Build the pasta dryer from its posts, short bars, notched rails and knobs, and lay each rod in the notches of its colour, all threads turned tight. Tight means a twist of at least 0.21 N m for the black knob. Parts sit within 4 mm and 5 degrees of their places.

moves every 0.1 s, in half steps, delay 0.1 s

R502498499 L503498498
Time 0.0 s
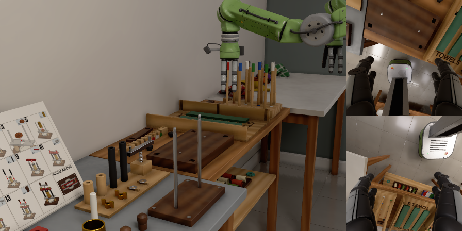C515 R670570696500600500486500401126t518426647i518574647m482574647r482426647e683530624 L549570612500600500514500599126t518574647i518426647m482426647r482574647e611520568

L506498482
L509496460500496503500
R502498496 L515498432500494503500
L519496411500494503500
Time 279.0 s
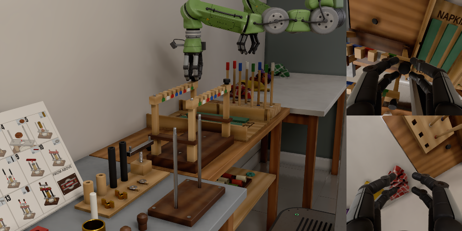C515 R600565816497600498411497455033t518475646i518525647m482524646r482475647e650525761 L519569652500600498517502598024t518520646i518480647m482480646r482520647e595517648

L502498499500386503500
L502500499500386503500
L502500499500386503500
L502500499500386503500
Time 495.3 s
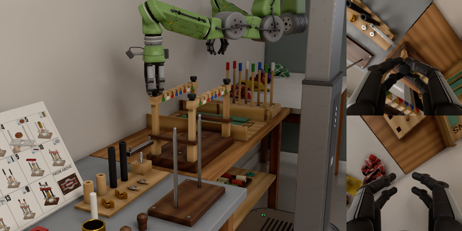C515 R558565816497600498411497455033t518475647i518525647m482524646r482475647e607525761 L484569589500600501479499598005t519509646i518489646m482492646r482509646e550519626

L503498500500482500500t500510500i500492500r500510500
L502498499502446499500
L502500499502408499500
L502500499500390500500
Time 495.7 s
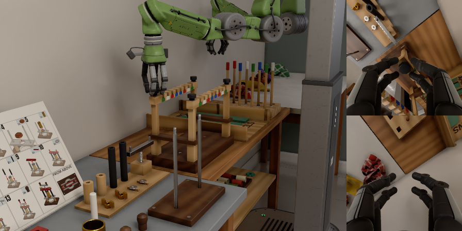C515 R558565816497600498411497455033t518475646i518525647m482524646r482475647e607525761 L484569589500600501453499588025t519521646i518480646m482481646r482520646e550520626

L503500500499386498500
L504498502499386498500
L503498500500386500500
L503498500500386500500
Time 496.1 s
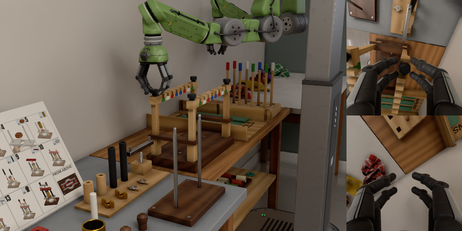C515 R558565816497600498411497455033t518475646i518525647m482524646r482475647e607525761 L484569589500600501403500525025t519521646i518480646m482480646r482521646e549525626

L503498500502386499500e495510497
L503498500502386499500e497500500
L503500500502386499500
L503500500499386498500e496504498
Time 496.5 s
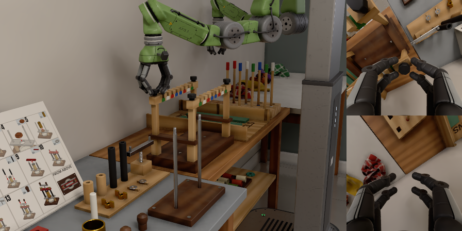C515 R558565816497600498411497455033t518475647i518525647m482524646r482475647e607525761 L484569589500600501417501445026t519521646i518479646m482480646r482521646e548527625

L502498499499386498500e497498500
L503498500500386500500e499498498
L503498500502386499500e498502497
L503498500502386499500e498500497
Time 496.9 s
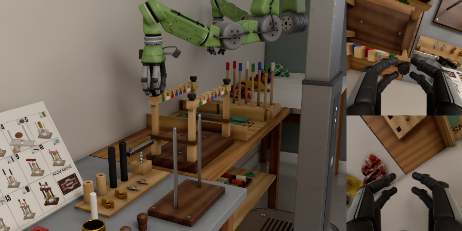C515 R558565816497600498411497455033t518475647i518525647m482524646r482475647e607525761 L484569589500600501485501401026t519521646i518479646m482480646r482521646e548528625

L503498500499384498500e499498498
L503498500499386498500e500498500
L503498500500386500500e499498498
L503498500500386500500e499500498
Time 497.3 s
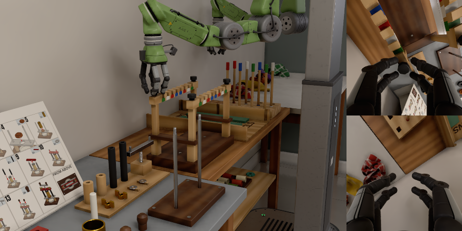C515 R558565816497600498411497455033t518475646i518525647m482524646r482475647e607525761 L484569589500600501563500422026t519521646i518479646m482480646r482521646e548528625

L503500500500386500500t500499500i500502500m500502500r500498500e498502497
L503500500500386500500t500498500i500504499m500503499r500496499e498500497
L502498499502384499500t500491498i500514496m500513496r500487496e499500498
L503498500502386499500t500497501i500503501m500503501r500497501e498500497
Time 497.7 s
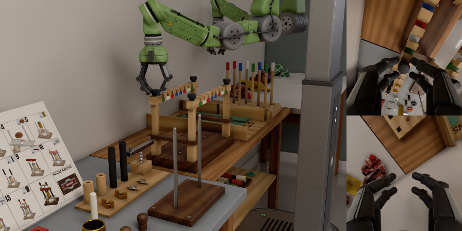C515 R558565816497600498411497455033t518475646i518525647m482524646r482475647e607525761 L484569589500600501600500494021t519519646i518482646m482482646r482518646e548528625

L503498500500394500500t500497501i500502502m500501502r500498502e500500500
L503498500500432500500t500498501i500501502m500500502r500500502
Lt500496500i500505500m500504500r500496500
L503498500500498500500t500495500r500495500
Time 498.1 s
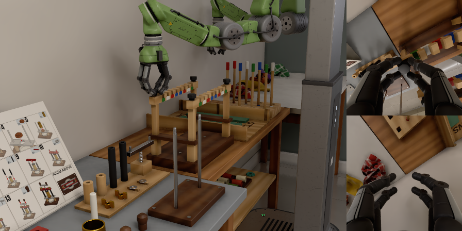C515 R558565816497600498411497455033t518475646i518525647m482524646r482475647e607525761 L484569589500600501585499553011t519514646i518487647m482487646r482513647e548528625

L502498499498512501500t500495498i500509496m500507497r500492497
L503498500498548501500t500491495i500516492m500514493r500485492
L503498500500586500500i500514493m500512494r500487493
L503498500500604500500t500492497i500513495m500511496r500488495
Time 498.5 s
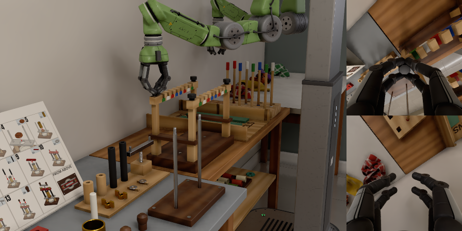C515 R558565816497600498411497455033t518475646i518525647m482524646r482475647e607525761 L484569589500600501595500532000t519508644i518494644m482494644r482507644e548528625

L503496500501608502500t500490496i500516492m500515493r500484492
L503496500501608502500t500488495i500520490m500518491r500480490
L503498500500608503500i500519490
L503498500500606503500t499490496i500516492m500515493r500483492
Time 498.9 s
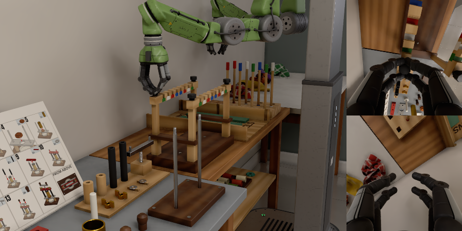C515 R558565816497600498411497455033t518475646i518525647m482524646r482475647e607525761 L484569589500600501590500456000t519506644i518495645m482495644r482506644e549524625

L503498500498608501500t499492496i500514493m500512494r500485493
L503498500500608500500t499503501i500498501m500498502r500501501
L503498500500608500500t500499499i500504498m500503499r500495498e498492501
L502498499501608502500t500496498i500508496m500507497r500491496
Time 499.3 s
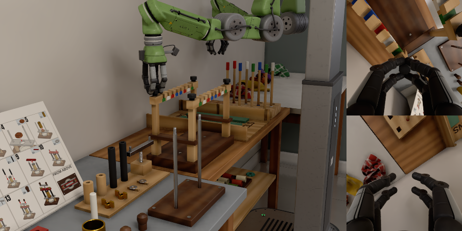C515 R558565816497600498411497455033t518475647i518525647m482524646r482475647e607525761 L484569589500600501533501405000t519508645i518494645m482494645r482507645e550520626

Re498498501 L502500499500608503500t500496499i500507497m500506498r500492497e500504500
L503498500500606503500m500506498e500506500
L503498500498606501500e500504500
L503500500498608501500i500505498m500504498r500494497
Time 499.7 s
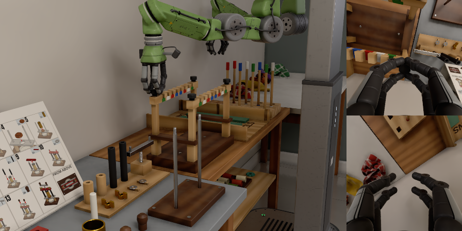C515 R558565816497600498411497455033t518475646i518525647m482524646r482475647e608525761 L484569589500600501457501410000t519507645i518494645m482495645r482507646e550521626

L503500500500608500500t499499500i500503499m500502499r500496498
L503500500500608500500t499500500i500502499m500501500r500497499
L502498499501606502500i500501500m500500501r500498500
L503500500500608503500t500501501i500501500m500499501r500499500
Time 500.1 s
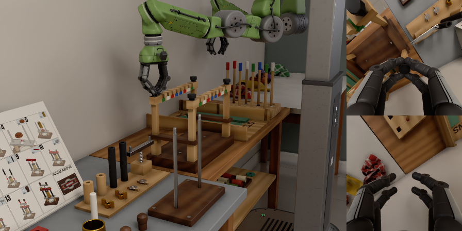C515 R558565816497600498411497455033t518475647i518525647m482524646r482475647e608525761 L484569589500600501406501467000t519507645i518493646m482494645r482508646e550518626

L503500500500608503500i500499500
L503500500498608501500m500499500
L502500499500608500500m500498500r500499500
L502500499500608500500
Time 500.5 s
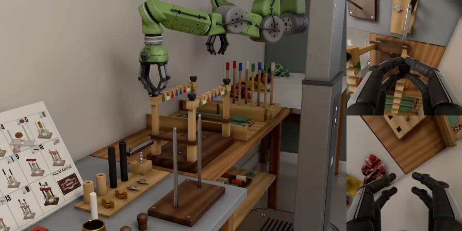C515 R558565816497600498411497455033t518475646i518525647m482524646r482475647e608525761 L484569589500600501410500543000t519508646i518492646m482493646r482508646e550514627

L502500499501608502500t499501500r500499500
L503500500500606503500i500503500
L504500499500600503500
L503500500500564500500i500500501r500500499
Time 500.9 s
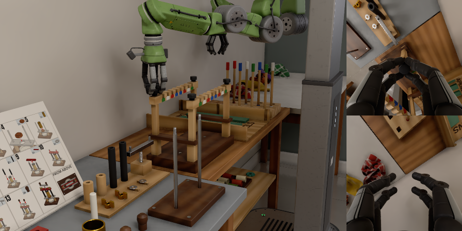C515 R558565816497600498411497455033t518475646i518525647m482524646r482475647e607525761 L484569589500600501466499594000t519508646i518492646m482492646r482509647e550514626

L502500499500526500500i500499500
hold
Li500502499r500498500
L503498500i500502500m500500501r500498500
L503498500500498500500t500503500i500499500m500497501r500501500
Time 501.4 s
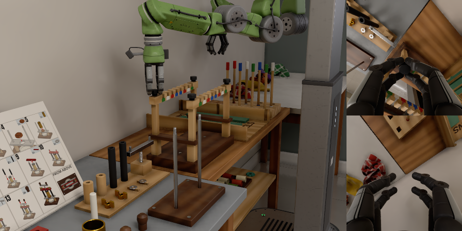C515 R558565816497600498411497455033t518475647i518525647m482524646r482475647e608525761 L484569589500600501486499599000t518508646i518492646m482492646r482509646e550514626

Lt500508501i500492501m500491501r500507501
L503500500500494500500t500511500i500488500m500488500r500511500
L503498500500482500500t500509500i500489500m500490500r500510500
L503498500500446500500
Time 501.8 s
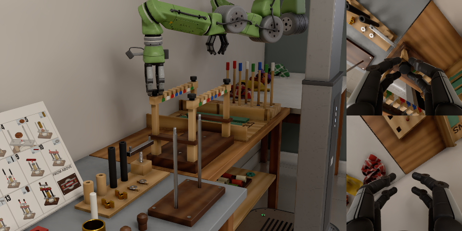C515 R558565816497600498411497455033t518475646i518525647m482524646r482475647e608525761 L484569589500600501482499598018t519518646i518484647m482483646r482516647e550514627

L502498499500412500500
L503500500502394499500i500499500
L503498500502392499500
L503498500500392500500
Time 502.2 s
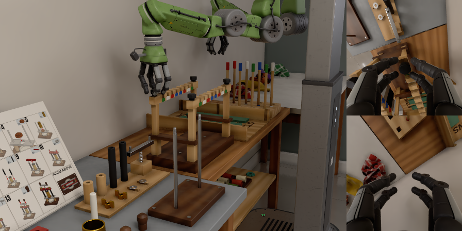C515 R558565816497600498411497455033t518475647i518525647m482524646r482475647e608524761 L484569589500600501427499569025t519521646i518479647m482480646r482521646e550517626

L503498500499392498500
L503498500499392498500
L502498499500392500500
L501500502500390500500
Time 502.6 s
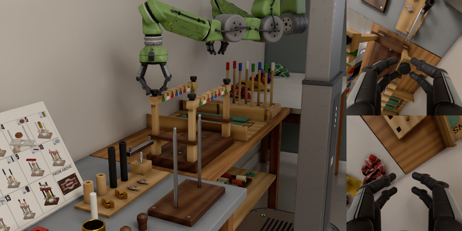C515 R558565816497600498411497455033t518475646i518525647m482524646r482475647e608524761 L484569589500600501400500497025t519521646i518479647m482480646r482521646e550521626

L501500502502390499500
L503498500502392499500
L504498499502392499500
L503498500500392497500
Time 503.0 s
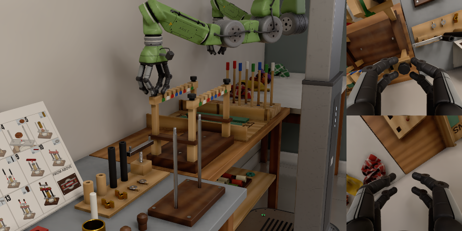C515 R558565816497600498411497455033t518475646i518525647m482524646r482475647e608525761 L484569589500600501433501426025t519521646i518479647m482480646r482521646e549526625

L503498500499392498500e496504498
L503498500499392498500e497498500
L503500500500392500500e499498498
L503500500500392500500e498502497
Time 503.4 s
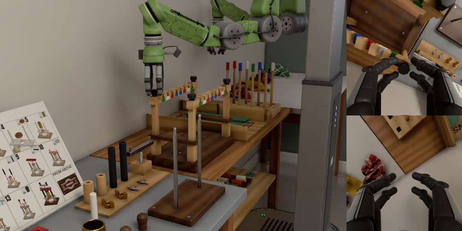C515 R558565816497600498411497455033t518475646i518525647m482524646r482475647e608524761 L484569589500600501505501400025t519521646i518479647m482480646r482521646e548528625

L503498500502390499500e500498500
L503498500502390499500e499498498
L502498499500392500500e499500498
L503500500500392500500e497504500
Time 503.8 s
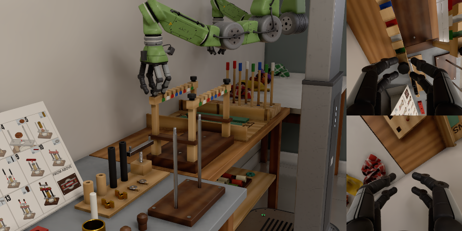C515 R558565816497600498411497455033t518475646i518525647m482524646r482475647e608524761 L484569589500600501568501427025t519521646i518479647m482480646r482521646e548528625

L503498500500392500500t500498500i500503500m500502500r500498500e498500501
L503498500500392500500i500505499m500505499r500496499e497500500
L503498500502392499500t500491498i500513496m500513496r500487496e497498500
L503498500502390499500t500496500i500503500m500503500r500497500e497500500
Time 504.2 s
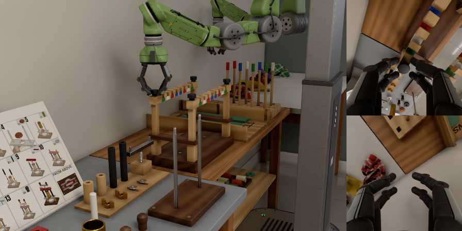C515 R558565816497600498411497455033t518475647i518525647m482524646r482475647e608524761 L484569589500600501600500507020t519519646i518483646m482483646r482518646e548528625

L503498500499398498500t500494498i500508498m500507498r500493498
L503500500499436498500t500488495i500518492m500517493r500483493
L503498500500476500500t500479489i500531482m500530483r500470483
L503498500501498502500t500479489i500529481m500529482r500471482
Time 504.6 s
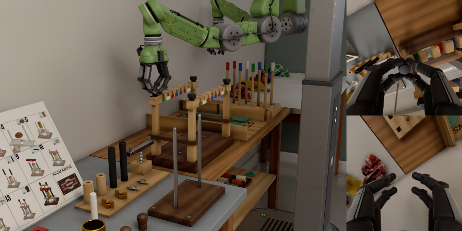C515 R558565816497600498411497455033t518475646i518525647m482524646r482475647e608524761 L484569589501600501579499561000t519508643i518495642m482494642r482507643e548529625

L503496500501514502500t500481490i500528483m500527483r500472483e501490502
L503496500500550500500m500527483
L503496500498586501500t500507504i500494504m500493505r500506504
L503498500500606503500t499504502i500498501m500497502r500502502
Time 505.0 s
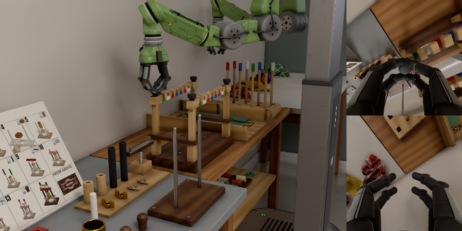C515 R558565816497600498411497455033t518475646i518525647m482524646r482475647e608524761 L484569589501600501591499541000t519506643i518496643m482496642r482506643e548528625

L503498500501610502500t499493497i500513494m500512494r500487494
L503500500500610500500t500481490i500527484m500526484r500473484
L503500500498610501500
L503500500500610503500t500485492i500523487m500522487r500477487
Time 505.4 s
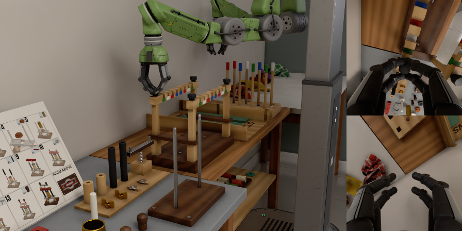C515 R558565816497600498411497455033t518475646i518525647m482524646r482475647e608524761 L484569589500600501593500463000t519506644i518496643m482496643r482507644e549524625

L503498500501610502500t499487494i500520489m500519490r500479489
L503498500500610500500t499504502i500497502m500496503r500503502
L502498499498608501500t499497499i500506498m500505498r500494498e498500501
L502500499500608503500t500491496i500515493m500514493r500485493
